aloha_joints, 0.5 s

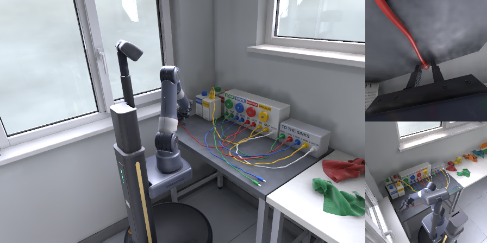R joints -33 24 113 71 32 -107, 360 327 18, 11 67 -74, -99 16 0, 28. Torso joints 369. Base. Camera -584 -1111 812, 51 75 -42, 81 -59 -6
[-0.574, 0.416, 1.973, 1.240, 0.558, -1.871, 0.25, 0.369, 0.000, 0.000, 0.000]

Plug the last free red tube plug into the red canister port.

[-0.574, 0.425, 1.974, 1.256, 0.555, -1.890, 0.00, 0.369, 0.000, 0.000, 0.000]
